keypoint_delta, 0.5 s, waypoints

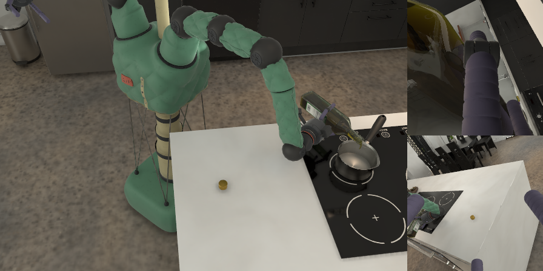R -503 575 1058, 66 16 -73, -73 -9 -68, 102. L 472 998 1035, 69 2 72, 4 100 -6, 85. Camera 1100, 0 73 68, 100 1 0

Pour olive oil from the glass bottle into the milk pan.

R500500500500500500500500500 L500498500498491502500511500
